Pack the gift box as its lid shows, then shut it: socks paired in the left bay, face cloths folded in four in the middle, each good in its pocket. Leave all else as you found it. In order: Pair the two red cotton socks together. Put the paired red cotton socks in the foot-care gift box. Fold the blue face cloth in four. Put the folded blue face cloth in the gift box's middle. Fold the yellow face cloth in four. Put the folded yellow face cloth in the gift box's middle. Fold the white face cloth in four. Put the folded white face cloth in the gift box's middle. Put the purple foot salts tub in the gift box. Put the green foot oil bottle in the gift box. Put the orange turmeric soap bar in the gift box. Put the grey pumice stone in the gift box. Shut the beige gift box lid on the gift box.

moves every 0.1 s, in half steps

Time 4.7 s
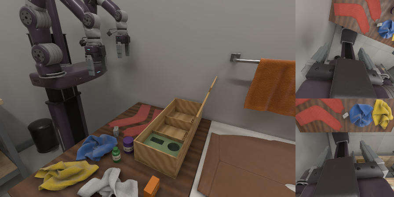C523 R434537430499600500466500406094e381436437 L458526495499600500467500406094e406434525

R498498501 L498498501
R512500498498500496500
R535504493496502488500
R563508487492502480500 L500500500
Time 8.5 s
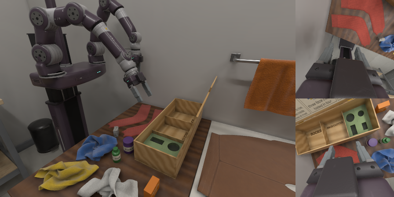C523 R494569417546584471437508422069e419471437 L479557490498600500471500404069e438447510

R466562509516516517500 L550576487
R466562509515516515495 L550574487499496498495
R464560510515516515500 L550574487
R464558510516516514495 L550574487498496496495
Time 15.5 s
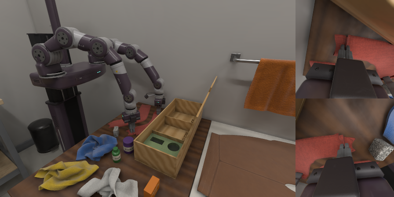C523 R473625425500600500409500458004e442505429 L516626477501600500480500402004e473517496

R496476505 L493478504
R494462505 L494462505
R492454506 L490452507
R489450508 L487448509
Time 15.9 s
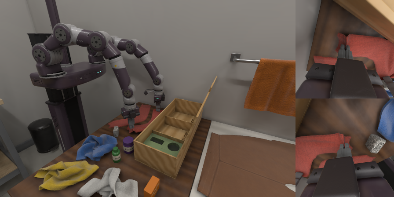C523 R472617426500600499409500458004e441499430 L515618478501600500480500402004e472509496

R485450510 L485450510501500502500
R479456516 L479458516
R471466522 L472464524
R463476528 L464474530
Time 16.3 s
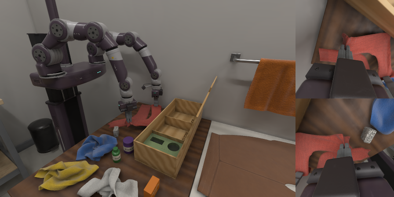C523 R468609429501600499409500458004e438489432 L512611481501600500480500402005e471498498

R458484531 L460484535
R456492532 L456492537
R456498532 L458498536
R459508530 L459508533
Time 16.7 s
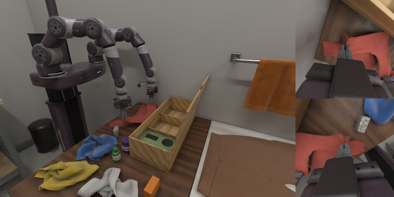C523 R459608436501600499409500458004e435485437 L503609488501600500480500402005e469491500

R461518529 L460516532
R461526529 L463524533
R462528527 L466528529
R470522520 L472522524
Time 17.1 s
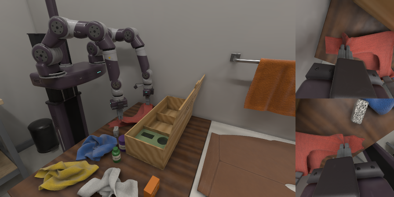C523 R452613442500600499409500458004e435488441 L496614493501600500480500402005e469492502

R478516514 L478516518
R489508508
L493502508
hold
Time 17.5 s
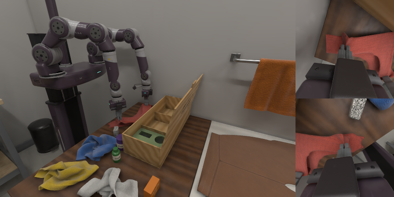C523 R451615443500600500409500458004e435489443 L494616495501600500480500402005e470493503

hold
hold
hold
hold
hold
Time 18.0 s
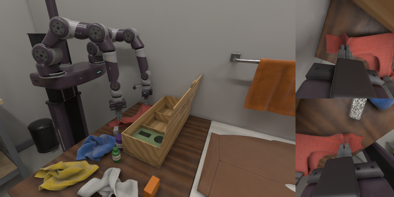C523 R451615443500600500409500458004e435489443 L494616495501600500480500402005e470493503

R503502492500498500500 L499502498500498500500
R508504485500496500500 L500504496500496500500
R516508478500494500500 L502506490501496502500
R520510474500492500500 L502508487501494502500
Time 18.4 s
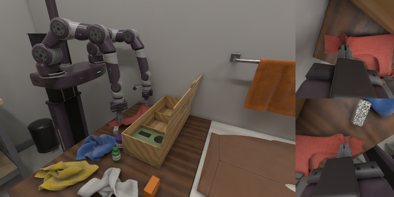C523 R453616440500600500411500455004e437491440 L495617493500600500483500401004e470494502

R520514474500492500500 L502510486501492502500
R520518474500492500500 L503512485500492500500
R515524476500492500500 L504512486500494500500
R510528481500494500500 L503512489500494500500
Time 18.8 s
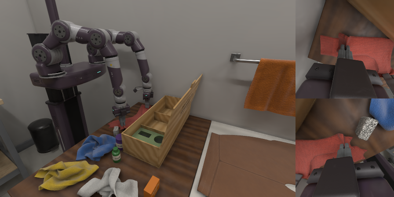C523 R457620435499600500413500451004e439496436 L495619491499600500487500401004e470497500

R505524488499496498500 L503512492
R503518494499496498500 L500508496
R501508497 L499502498499498498500
hold
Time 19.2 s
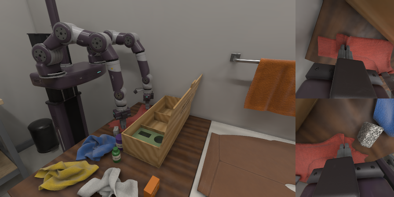C523 R458624433500600500414500448004e440500435 L496621489500600500490500401004e470499500

hold
R492500497500500500514
R487500493500500500529
R485498492
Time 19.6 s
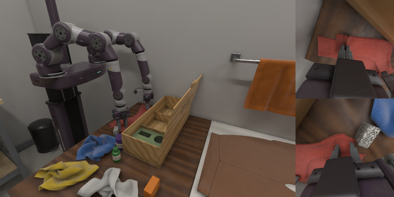C523 R457625433500600500414500448033e439500434 L496621489500600500490500401004e470499500

R486498491
R490498494
hold
hold
hold
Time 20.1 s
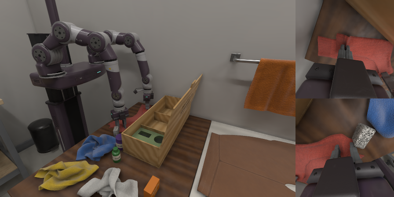C523 R455624432500600500414500448033e439499433 L496621489500600500490500401004e470499500

R501476502500504500500
R505452504500510500500
R513426507500514500500
R518416509500518500500
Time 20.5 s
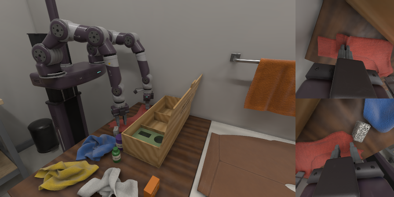C523 R457616432500600500411500454033e437492434 L496621489500600500490500401004e470499500

R523430509500526500500
R526450507500532500500
R529462507500536500500
R533466507500536500500
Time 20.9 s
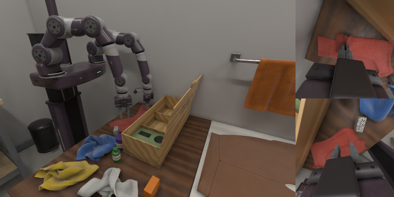C523 R462604434500600500404500474033e435483436 L496621489500600500490500401004e470499500

R533468507500534500500
R532470506500534500500
R532468506500534500500
R535470506502534499500
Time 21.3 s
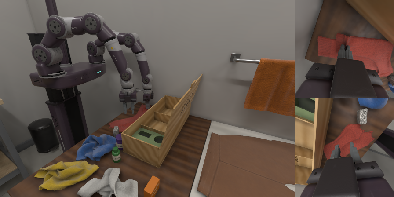C523 R470598435500600499400500499033e435480437 L496621490500600500490500401004e470499500

R537476506502534499500
R538480503500536500500
R545488499500536500500
R556494495500534500503
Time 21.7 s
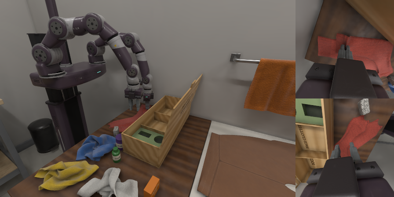C523 R478594436500600500403500525033e437481437 L496621490500600500490500401004e470499500

R562504493500534500500
R561510491499534498500
R548510493501526497500
R531506495501518497500
